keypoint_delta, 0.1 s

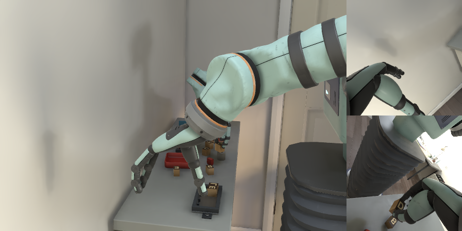R 147 420 1115, 0 100 0, 49 0 -87, 13, tips 12 20 104, 13 53 105, 6 37 53. L -2 280 550, 0 100 0, 98 0 -20, 81, tips 13 10 103, 18 -89 104, 3 -90 105. Base. Camera 513, 0 28 96, 100 0 0

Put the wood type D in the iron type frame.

R486501442501501485497501514t501513497i502488496m500500500 L500500500 B500500500
